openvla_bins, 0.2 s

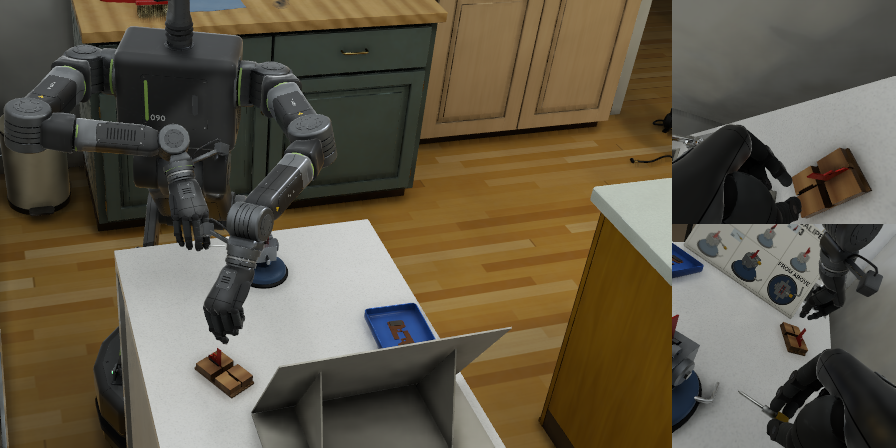R -290 39 2055, 7 89 46, 33 41 -85, 7, tips 15 35 125, 21 56 126, 4 57 126, -12 51 122, -28 53 110. L -205 211 1833, 14 87 47, 55 -47 69, 4, tips 15 -33 124, 16 -61 125, 6 -43 74, -10 -40 66, -21 -39 59. Base. Camera 1339, 8 -81 -57

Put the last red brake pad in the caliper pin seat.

128 128 128 128 128 128 0 128 128 128 128 128 128 128 128 128 128 128 128 128 128 128 116 136 129 124 131 132 11 128 128 128 128 128 128 128 128 128 128 128 128 128 128 128 128 128 128
